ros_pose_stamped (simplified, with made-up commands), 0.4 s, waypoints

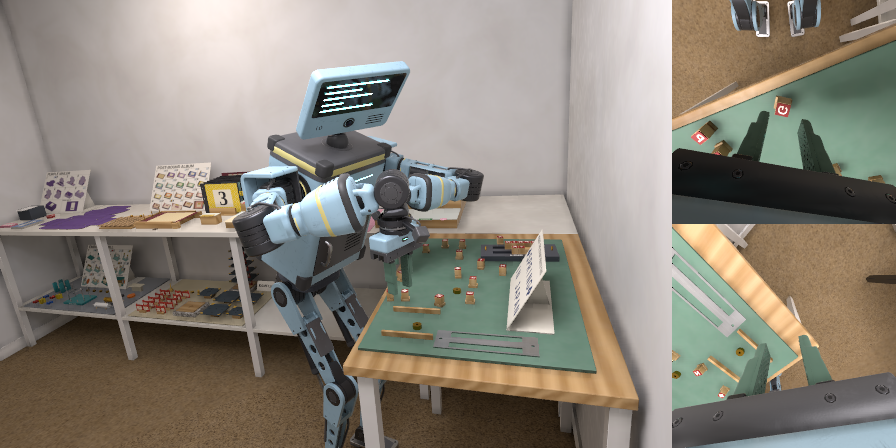R 540 -373 214, 0 1 -100, -14 -99 -1, 36. L 278 25 85, 0 0 -100, 26 96 0, 36. Base. Camera 1053 -1119 633, -64 71 -29, 76 64 -11
right_pose: {position: {x: 0.5404, y: -0.3732, z: 0.2143}, orientation: {x: -0.998, y: 0.070, z: 0.000, w: 0.003}}
right_gripper: {position: 0.0358}
left_pose: {position: {x: 0.2783, y: 0.0254, z: 0.0846}, orientation: {x: 0.133, y: 0.991, z: -0.001, w: 0.000}}
left_gripper: {position: 0.0358}
base: {forward: 0.0000, left: 0.0000, turn_left: 0.000}

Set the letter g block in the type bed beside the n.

right_pose: {position: {x: 0.5406, y: -0.3737, z: 0.2148}, orientation: {x: -0.998, y: 0.070, z: 0.000, w: 0.003}}
left_pose: {position: {x: 0.2755, y: 0.0251, z: 0.0642}, orientation: {x: 0.120, y: 0.993, z: -0.002, w: 0.003}}
left_gripper: {position: 0.0328}
base: {forward: 0.0000, left: 0.0001, turn_left: 0.000}
